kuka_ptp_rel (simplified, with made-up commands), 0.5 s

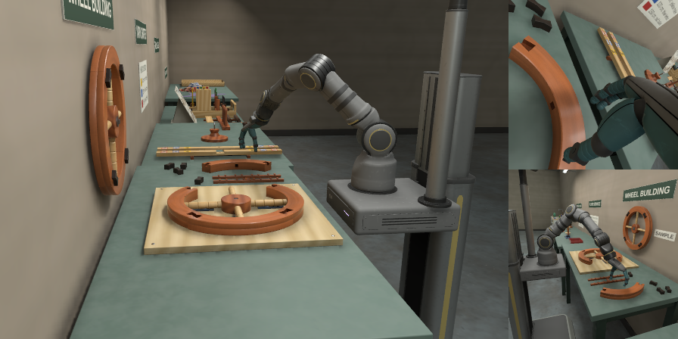R joints 9 41 -56 96 59 31 -35, 395 -416 88, 0 1 -100, 54 -84 -1, 68, tips 13 -1 105, 17 79 106, 3 80 106. Torso joints 523. Base. Camera 610 1320 463, -13 -96 -26, -99 13 1

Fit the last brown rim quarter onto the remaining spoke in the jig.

PTP_REL {A1 -4.04, A2 22.52, A3 -12.98, A4 -13.85, A5 -6.81, A6 12.27, A7 47.28}
GRIP(67.5)
